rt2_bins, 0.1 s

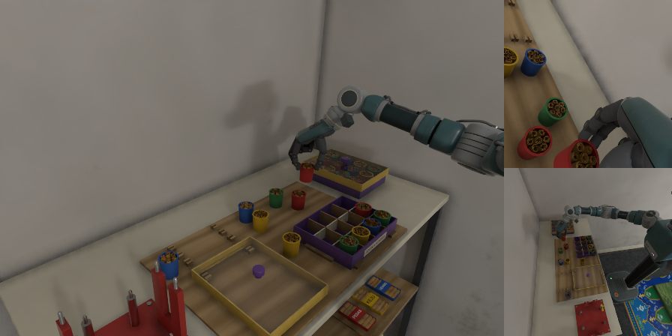R 690 -327 974, 1 0 -100, 81 58 0, 36, tips 15 21 124, 24 71 126, 6 71 125, -10 40 62, -21 39 57. Base. Camera 138 457 1412, 64 -64 -43, -70 -71 2

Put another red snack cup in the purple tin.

0 110 131 129 128 128 133 199 128 128 128 128 128 128 128 128 128 128 128 127 128 128 128 128 128 128
